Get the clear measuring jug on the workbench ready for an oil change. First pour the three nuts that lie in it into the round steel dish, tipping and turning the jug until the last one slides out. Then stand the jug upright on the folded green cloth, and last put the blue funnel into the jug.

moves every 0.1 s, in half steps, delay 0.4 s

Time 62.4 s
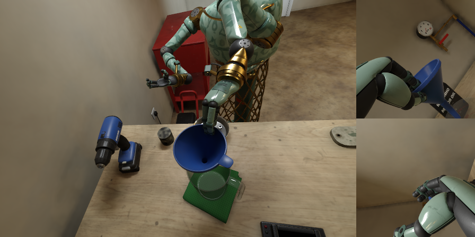C549 R461594389490417445407528475060t513503605i518575605m504576606e467608462 L507579302472582450541558570000t512469604i517458605m504457604e535538391

L500554504501496507500e484520480
L503574504500496509500e479530472
L505580503501496507500e480534466
L505574503501496507500e483532465
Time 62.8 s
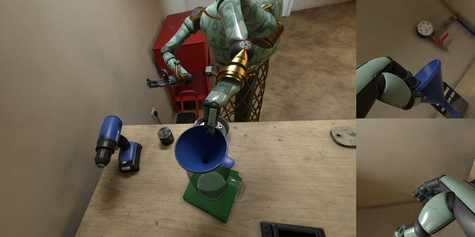C549 R461594389490417445407528475060t513503605i518575605m504576606e467608462 L507581302472582450541558571000t512469604i517458605m503457604e535539391

L503558504502496505500e490526469
L503542504t502490497i500506498m501503499e492522477
L503524504t501497499i500502499m500501499
L503512504t500501500i500499500m500499500
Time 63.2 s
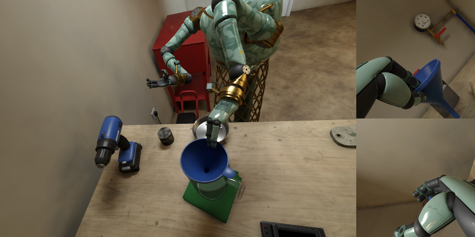C549 R461594388490417444407528475060t513503605i518575605m504576606e467608462 L507596302469580449536560572000t512469604i517458605m503457604e531544386

Lt500502500i500498500m499498500
L500500504t500503500i500497500m500496500
L501498507t500504500i500496500m500495500
L504498509t500505500i500492500m500493501e504498497
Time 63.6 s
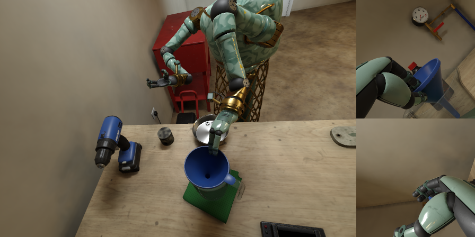C549 R461594388490417444407528475060t513503605i518575605m504576606e467608462 L507605302468580449533560573000t512469605i517457606m503457604e529548381

L507500513e507494495
L508504514t501502500m500496501e505496496
L508508514
L507512513i501499500
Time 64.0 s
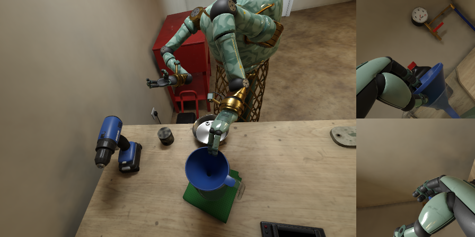C549 R461594388490417444407528475060t513503605i518575605m504576606e467608462 L507605303468580449534560573008t512473605i517454605m503453604e529548381

L506514510t500498500
L504514509
L503510506
L502506505e502504492
